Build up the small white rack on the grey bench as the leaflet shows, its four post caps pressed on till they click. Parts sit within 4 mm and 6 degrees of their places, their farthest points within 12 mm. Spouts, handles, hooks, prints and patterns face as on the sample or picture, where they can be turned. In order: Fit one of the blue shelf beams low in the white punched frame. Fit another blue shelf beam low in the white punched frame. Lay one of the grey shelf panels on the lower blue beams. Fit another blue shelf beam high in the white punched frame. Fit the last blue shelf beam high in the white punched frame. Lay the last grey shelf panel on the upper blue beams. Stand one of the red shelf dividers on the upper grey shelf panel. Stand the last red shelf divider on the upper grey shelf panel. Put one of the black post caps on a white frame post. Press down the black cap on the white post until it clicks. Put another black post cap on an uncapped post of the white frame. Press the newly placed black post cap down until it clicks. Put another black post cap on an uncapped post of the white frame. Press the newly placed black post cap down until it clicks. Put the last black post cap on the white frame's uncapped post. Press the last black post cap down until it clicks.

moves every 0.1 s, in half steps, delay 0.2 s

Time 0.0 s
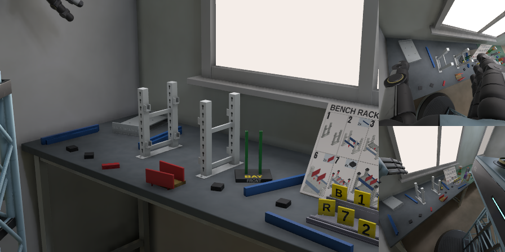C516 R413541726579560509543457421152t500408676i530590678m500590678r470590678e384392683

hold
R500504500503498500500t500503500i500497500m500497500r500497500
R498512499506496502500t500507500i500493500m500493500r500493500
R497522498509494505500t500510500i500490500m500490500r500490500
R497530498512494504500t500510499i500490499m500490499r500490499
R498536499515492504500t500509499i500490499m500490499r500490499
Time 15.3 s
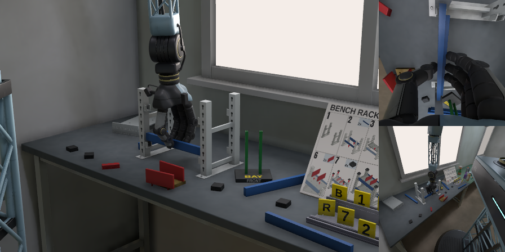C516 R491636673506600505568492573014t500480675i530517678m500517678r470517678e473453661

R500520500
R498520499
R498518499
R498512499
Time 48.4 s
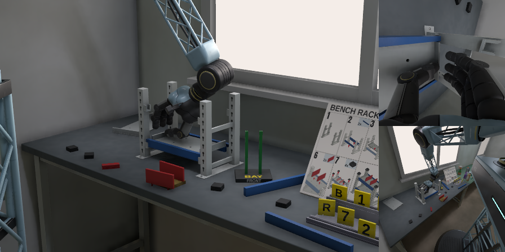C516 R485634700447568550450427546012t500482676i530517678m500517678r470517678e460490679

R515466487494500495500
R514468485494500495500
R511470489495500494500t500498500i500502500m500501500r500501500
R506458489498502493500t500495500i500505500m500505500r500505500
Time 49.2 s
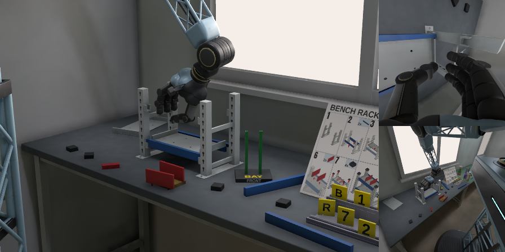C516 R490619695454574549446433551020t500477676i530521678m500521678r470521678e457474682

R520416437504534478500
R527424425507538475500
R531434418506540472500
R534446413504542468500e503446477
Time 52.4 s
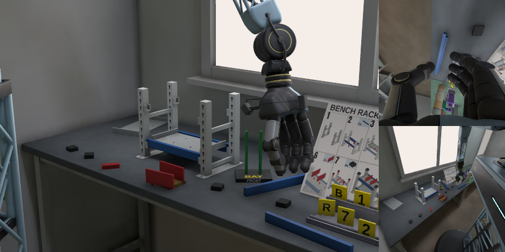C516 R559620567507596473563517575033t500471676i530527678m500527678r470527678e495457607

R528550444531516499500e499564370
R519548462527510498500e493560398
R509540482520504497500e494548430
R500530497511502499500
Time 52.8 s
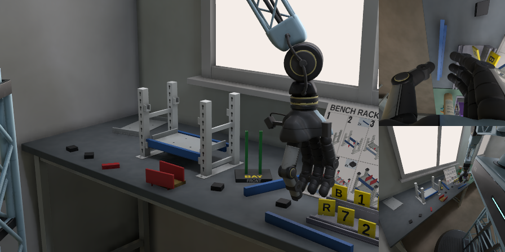C516 R567630554502600493573503568033t500471676i530527678m500527678r470527678e497470580

hold
R497504500501500498500
hold
R500500500
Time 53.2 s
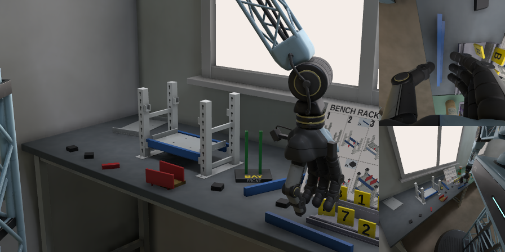C516 R568636552503600503575496566033t500471676i530527678m500527678r470527678e496477570

hold
R499500502
hold
hold
R498510499
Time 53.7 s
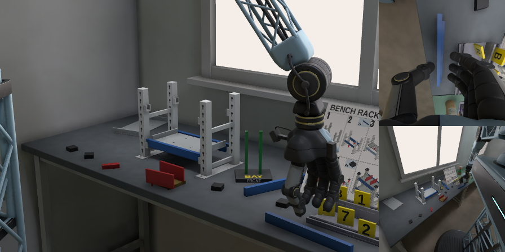C516 R568636552504600503575495566033t500471676i530527678m500527678r470527678e496477570

R500528497
R498540496
R500540497
R500536497500498500500
R500532497i500499500
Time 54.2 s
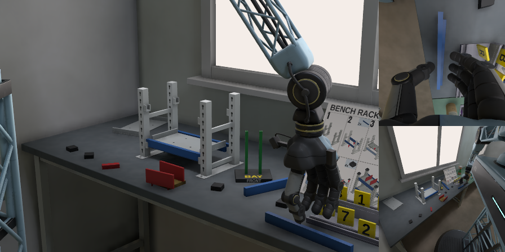C516 R568641551503600503575496566033t500471676i530527678m500527678r470527678e495482570

R500528500t500504500i500496500m500496500r500496500
R499526502t500505500i500495500m500495500r500495500
R499518502t500505500i500495500m500495500r500495500
R500508500t500505500i500495500m500495500r500495500
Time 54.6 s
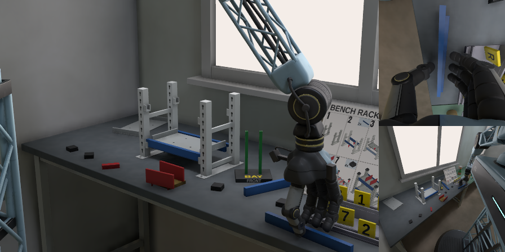C516 R568648551503600503574496567032t500471676i530525678m500526678r470526678e495491569

Rt500505500i500495500m500495500r500495500
Rt500505500i500494500m500495500r500495500
Rt500505500i500494500m500495500r500495500
Rt500500499i500499500m500495500r500499500
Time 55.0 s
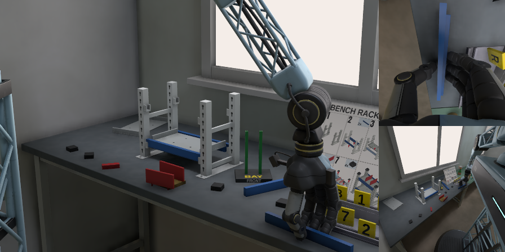C516 R568650551503600503574496567020t500477676i530519678m500520678r470520678e494493569

Rt500506498i500497499m500498499r500497499
Rt500516494i500492497m500494497r500493497
R497494500t500525489i500488495m500490495r500488495
R500482500t500525489i500487495m500488495r500488495
R500472500i500486494r500487495
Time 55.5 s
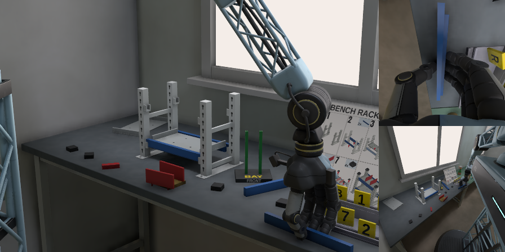C516 R568650551503600503574496567016t500478676i530516679m500517678r470517678e494493569

R500468500
R500474500
hold
hold
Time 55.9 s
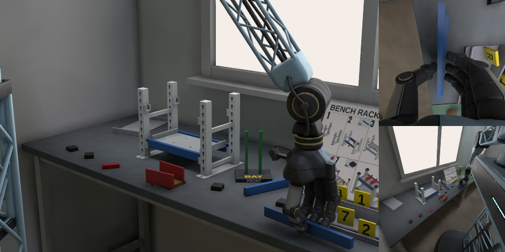C516 R568646551503600503574496567014t500480675i530516678m500517678r470517678e495488569

R499496502
R498482503
R494464511
R482448529
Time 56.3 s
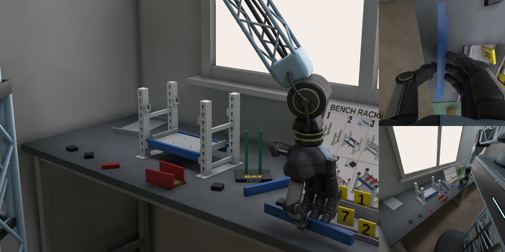C516 R568644551503600503574496567014t500480675i530516678m500517678r470517678e495486569

R467440553
R453440575499498502500
R446444587
R444446593500498503500
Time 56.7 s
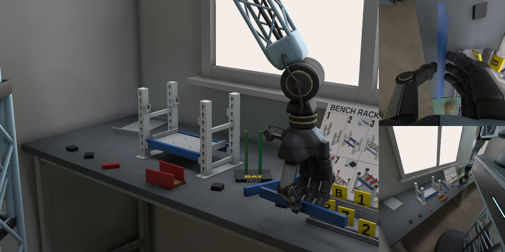C516 R564635557504600503574495567014t500480675i530516678m500517678r470517678e496472572

R442446594
R444446593499498502500
R444446593499496502500
R444446593
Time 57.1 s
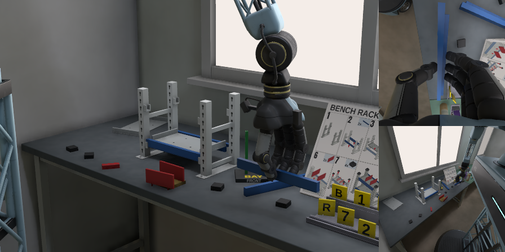C516 R552623576503600503573496568014t500480675i530516678m500517678r470517678e495452584

R445446591
R445444591
R442444592500498500500
R442446592
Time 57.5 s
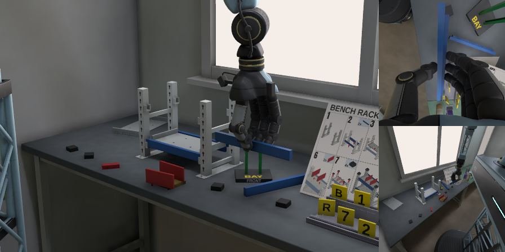C516 R540611596503600502572496569014t500480675i530516678m500517678r470517678e491437599

R442448592500498503500
R444450596500498503500
R446454597
R446460600
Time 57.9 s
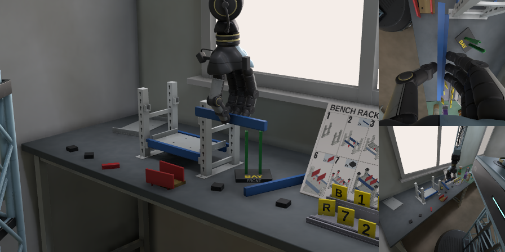C516 R528600616503600502571496570014t500480675i530516678m500517678r470517678e483423613

R446466602e450468588
R448474607500502500500
R450482608
R450492608
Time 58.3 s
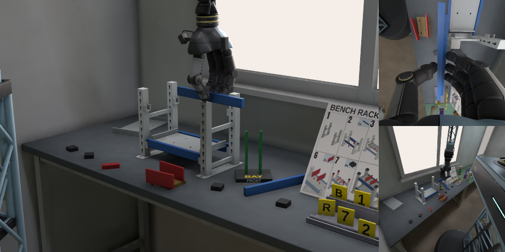C516 R516591637503600502571496571014t500480675i530516678m500517678r470517678e473414630

R454500609502502501500
R454514609
R455530601
R463550580500502500500
